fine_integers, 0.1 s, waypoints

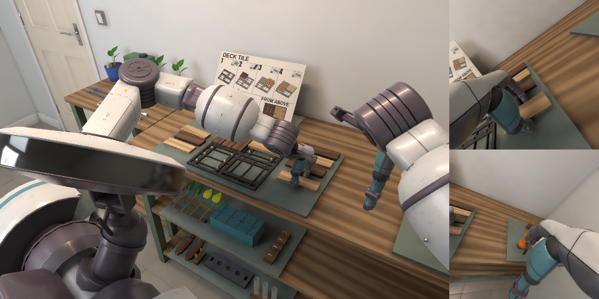R 644 -265 277, 0 0 -100, 97 -26 0, 119, tips 21 -14 152, 30 130 154, 6 130 155. L 803 49 33, 0 1 -100, -99 -15 0, 42, tips 21 -24 154, 30 -87 155, 5 -86 154. Base. Camera 56 -382 753, 56 59 -57, 70 -72 -6
64356,-26458,27706,24937,19078,33,11900,2128,-1363,15189,2994,12962,15359,574,13028,15450,80345,4884,3275,-23813,20400,38,4230,2058,-2357,15377,3027,-8654,15452,543,-8600,15438,0,0,0

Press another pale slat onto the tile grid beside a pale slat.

64456,-26481,27666,24855,19217,4,11900,2124,-1353,15192,2996,12954,15362,572,13023,15453,80476,4941,2924,-23900,20271,19,2772,2158,-3551,15172,2928,-8286,15348,557,-8394,15341,16,-2,-1
